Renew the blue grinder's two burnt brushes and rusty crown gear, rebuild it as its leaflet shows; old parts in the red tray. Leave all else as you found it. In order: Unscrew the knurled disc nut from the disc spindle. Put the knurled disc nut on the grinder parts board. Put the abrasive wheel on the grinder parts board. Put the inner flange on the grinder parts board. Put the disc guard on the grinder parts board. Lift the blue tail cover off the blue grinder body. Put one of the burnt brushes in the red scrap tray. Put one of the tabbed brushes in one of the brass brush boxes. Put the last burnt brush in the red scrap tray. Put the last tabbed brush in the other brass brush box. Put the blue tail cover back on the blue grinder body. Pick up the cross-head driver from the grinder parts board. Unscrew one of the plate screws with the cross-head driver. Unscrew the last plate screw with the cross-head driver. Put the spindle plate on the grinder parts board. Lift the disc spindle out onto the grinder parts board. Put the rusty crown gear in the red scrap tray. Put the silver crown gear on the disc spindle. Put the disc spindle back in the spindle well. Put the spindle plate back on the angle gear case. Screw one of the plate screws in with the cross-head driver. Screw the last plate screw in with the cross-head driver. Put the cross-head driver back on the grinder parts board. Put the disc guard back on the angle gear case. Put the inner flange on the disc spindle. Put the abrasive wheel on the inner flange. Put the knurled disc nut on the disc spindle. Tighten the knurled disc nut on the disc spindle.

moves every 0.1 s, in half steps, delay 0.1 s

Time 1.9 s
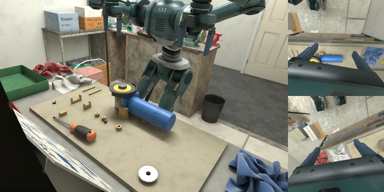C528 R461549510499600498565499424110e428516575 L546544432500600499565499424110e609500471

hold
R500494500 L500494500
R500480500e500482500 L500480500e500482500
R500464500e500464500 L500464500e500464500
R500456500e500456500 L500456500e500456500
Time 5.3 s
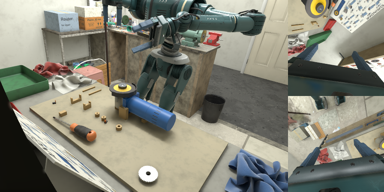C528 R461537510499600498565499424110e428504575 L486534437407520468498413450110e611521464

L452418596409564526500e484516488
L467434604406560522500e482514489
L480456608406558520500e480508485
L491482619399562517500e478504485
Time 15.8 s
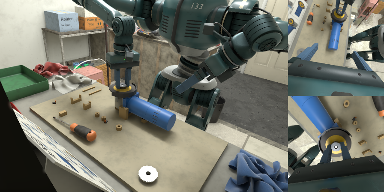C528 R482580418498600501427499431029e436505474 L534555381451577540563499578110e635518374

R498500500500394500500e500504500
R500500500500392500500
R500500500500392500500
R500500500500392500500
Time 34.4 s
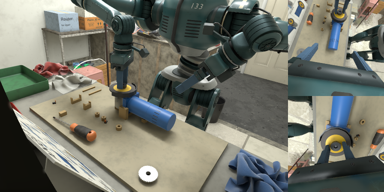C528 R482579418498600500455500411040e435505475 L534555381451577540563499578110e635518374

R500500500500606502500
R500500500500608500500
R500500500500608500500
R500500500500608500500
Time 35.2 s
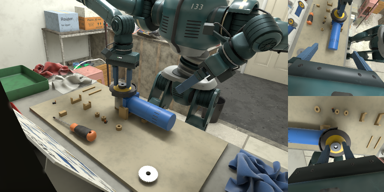C528 R482579419501600502414500551040e437501474 L534555381451577540563499578110e635518374

R500500500500608500500
R502500500502608500500
R502500500502608500500e507484495
R500500500500606502500
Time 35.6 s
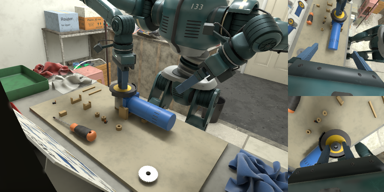C528 R482579419502600501478499598040e438498474 L534555381451577540563499578110e635518374

R498500500500606502500
R500500500500584500500
R500500500500540500500
R500500500500510500500
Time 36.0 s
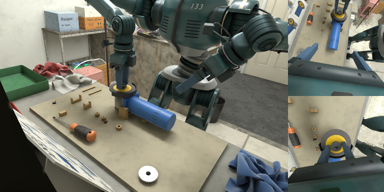C528 R483579419502600500544499590040e439496473 L534555381451577540563499578110e635518374

hold
R500500500500500500460
hold
hold
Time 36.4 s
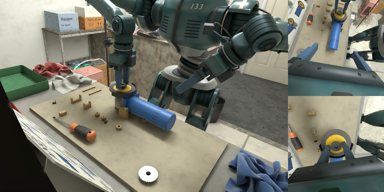C528 R483579419502600500545499589031e439496473 L534555381451577540563499578110e635518374

hold
R500500500500474500500
R498500500500432500500
R498500500500402500500e496508503
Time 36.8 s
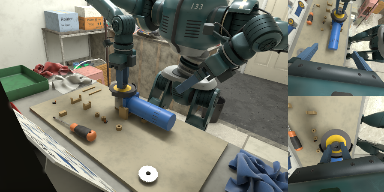C528 R483579419502600500532499595029e438497473 L534555381451577540563499578110e635518374

R500500500500394500500
R500500500500392500500
R498500500500392500500
R498500500500392500500
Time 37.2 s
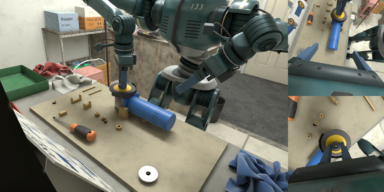C528 R482579419501600502454499589029e437500474 L534555381451577540563499578110e635518374

R498500500500392500500e496506503
R498500500500392500500
R498500500500392500500
R498500500500392500500
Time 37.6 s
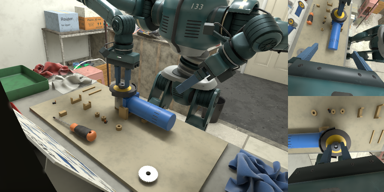C528 R482579419500600502407499537029e437501474 L534555381451577540563499578110e635518374

R498500500500392500500
R498500500500392500500e500502500
R498500500500392500500
R498500500500392500500
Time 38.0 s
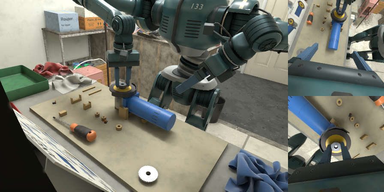C528 R482578418499600501415499448029e436504475 L534555381451577540563499578110e635518374

R498500500500392500500
R498500500500394500500
R498500500500392500500
R498500500500392500500e502502498
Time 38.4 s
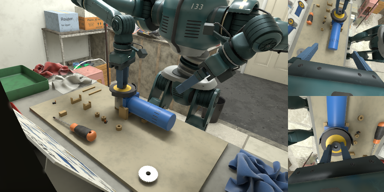C528 R482578418498600499479499402029e435507475 L534555381451577540563499578110e635518374

R498500500500392500500
R498502500500392502500
R498502500500392502500
R498502500500392500500
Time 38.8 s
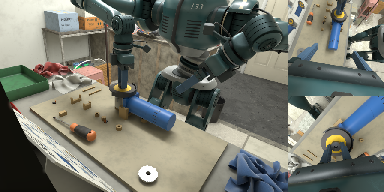C528 R483578418499600498558499418029e435508475 L534555381451577540563499578110e635518374

R498502500500392500500e502502498
R498502500500392502500
R500502500500392500500
R500502500500392500500
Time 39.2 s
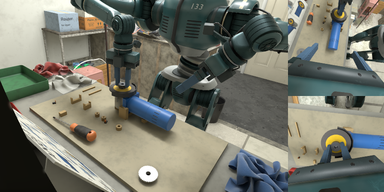C528 R483578419501600498599499486029e435509475 L534555381451577540563499578110e635518374

R500502500500392500500
R500502500500416500500
R498502500500460500500
hold
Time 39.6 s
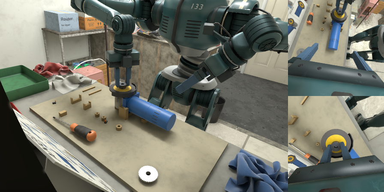C528 R483578419502600499586499551029e434510475 L534555381451577540563499578110e635518374

hold
R500502500500500500514
R500502500500500500511
hold
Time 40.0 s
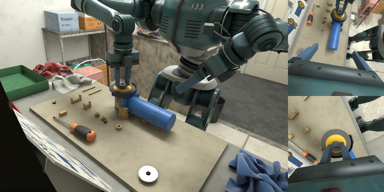C528 R483579419502600499585499552037e434511475 L534555381451577540563499578110e635518374

hold
R500500500500508500500
R500500500500546500500e504488497
R500498500500586500500
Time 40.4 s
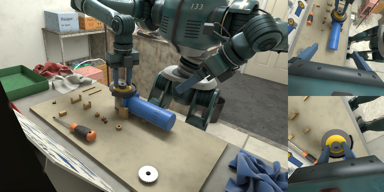C528 R483579419502600499589499546040e434510475 L534555381451577540563499578110e635518374

R500498500500604502500
R500500500500608500500
R500500500500608500500
R500500500500608500500e502488500
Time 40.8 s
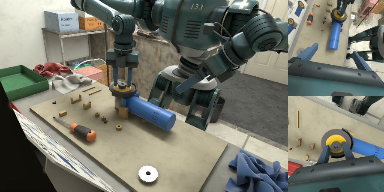C528 R483578419500600498596499471040e435509475 L534555381451577540563499578110e635518374

R500500500500608500500
R500498500500608500500
R500500500500608500500
R500500500500608500500
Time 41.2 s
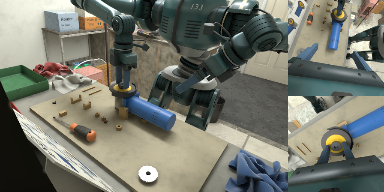C528 R483578418499600499544500410040e435507475 L534555381451577540563499578110e635518374

R500500500500608500500
R500500500500608500500e502488500
R500500500500608500500
R498500498500608500500
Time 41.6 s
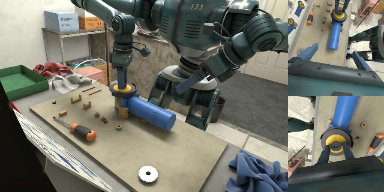C528 R482578418498600500465500406040e436505474 L534555381451577540563499578110e635518374

R498500500500608500500
R500500500500608500500e502490500
R500500500500608500500
R500500500500608500500
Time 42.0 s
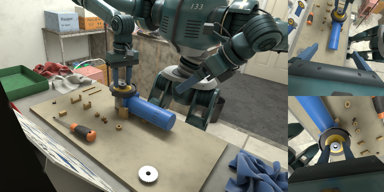C528 R482578419499600502407500462040e436504475 L534555381451577540563499578110e635518374

R500500502500606502500e506486497
R502500502500608502500
R502500500500608500500
R500500500500608500500
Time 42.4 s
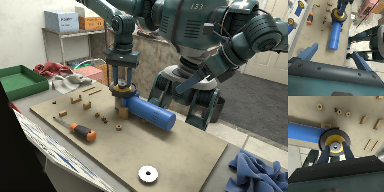C528 R482578419500600502409499542040e437501474 L534555381451577540563499578110e635518374

R500500500500608500500e506486497
R502500500500608500500
R500500500500608500500
R498500498500608500500
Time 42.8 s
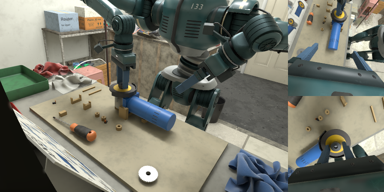C528 R482578420502600501468499595040e438499474 L534555381451577540563499578110e635518374

R500500500500608500500e508482497
R500500500500600500500
R500498500500562500500
R500500500
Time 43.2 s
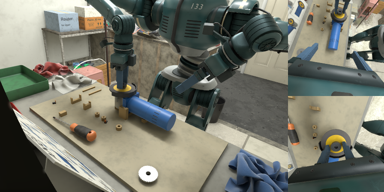C528 R483578419502600500541499591040e439496473 L534555381451577540563499578110e635518374

hold
R500500500500500500460
R500500500
hold
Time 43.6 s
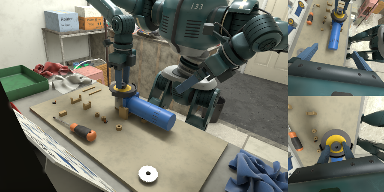C528 R483578419502600500545499589035e439496473 L534555381451577540563499578110e635518374

hold
R500500500500492500500
R500500500500456500500
R500500500500416500500
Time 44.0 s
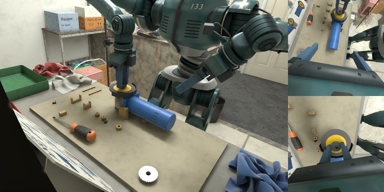C528 R483578419502600500539499592031e438496474 L534555381451577540563499578110e635518374

R500500500500398500500
R500500500500394500500
R500500500500394500500e496506503
R500500500500394500500
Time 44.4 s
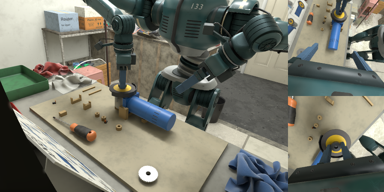C528 R482578419502600501474499597031e437499474 L534555381451577540563499578110e635518374

R500500500500394500500
R500500500500392500500
R500500500500394500500
R500500500500394500500
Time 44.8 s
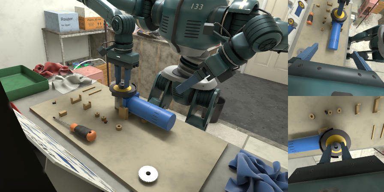C528 R482578419500600502408499539031e436502474 L534555381451577540563499578110e635518374

R498500500500394500500e498502502
R498500502500394500500
R498500502500394500500
R498500502500392500500
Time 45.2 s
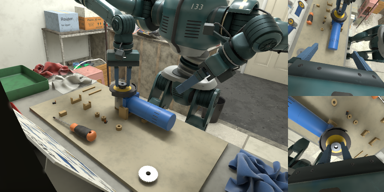C528 R482578418499600501408499461031e436504475 L534555381451577540563499578110e635518374

R498500500500394500500
R498500500500394500500
R498500500500394500500e500502500
R498500500500394500500
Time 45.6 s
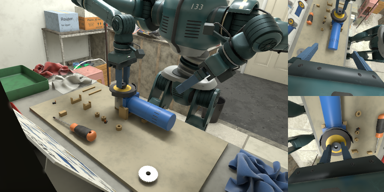C528 R482578418498600500455499411031e435506475 L534555381451577540563499578110e635518374

R498500500500394500500
R498500498500394500500
R498502498500394500500
R498502500500394500500e500500500
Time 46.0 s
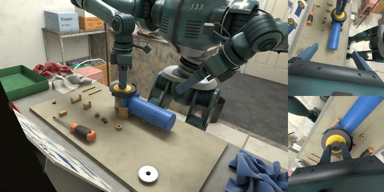C528 R483578418499600499534499406031e435507475 L534555381451577540563499578110e635518374

R498502500500394500500
R498502500500400500500
R498500500500438500500
hold
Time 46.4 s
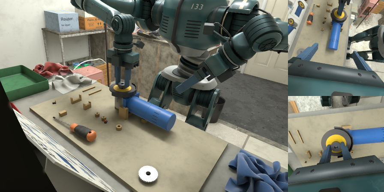C528 R483578419501600498593499463031e435508475 L534555381451577540563499578110e635518374

hold
hold
R500496500
R500492500
hold
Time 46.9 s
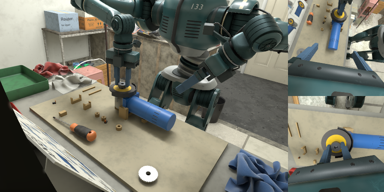C528 R483578419500600499594499466031e435508475 L534555381451577540563499578110e635518374

hold
hold
R500490500
R500480500
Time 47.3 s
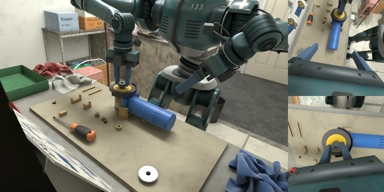C528 R483577419500600499594499465031e435508475 L534555381451577540563499578110e635518374

R500474500
R500474502500502500500
R496466503500514500500
R486462504500528500500
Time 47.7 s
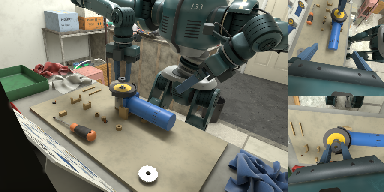C528 R483571419500600498593499464031e435505477 L534555381451577540563499578110e635518374

R463474512500534500500
R442494519500536500500
R433516522500536500500e479502552
R433532524500534502500
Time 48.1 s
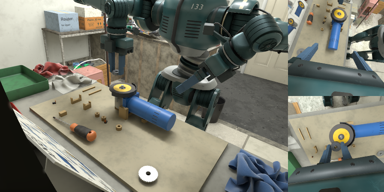C528 R474567422500600498581499441031e431504486 L534555381451577540563499578110e635518374

R438540521500534502500
R442548519500534500500
R446556518500534500500
R452562517500536500500
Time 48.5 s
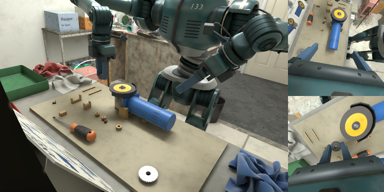C528 R460577426499600498563499422031e428509494 L534555381451577540563499578110e635518374

R458562516500536500500
R466560513500534502500
R479558509500534502500
R489552506500532500500
